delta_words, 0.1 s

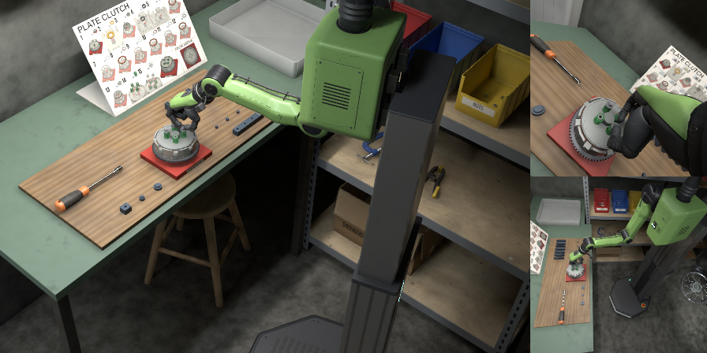R -184 1348 1616, 0 100 0, -88 0 47, 4, tips 21 32 106, 19 58 108, 7 44 70, -10 41 62. Base. Camera 2317, 3 69 73, 100 -4 0

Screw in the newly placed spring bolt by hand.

R right 0 close 1t491501500i507500500m500500499r500500500 B500500500
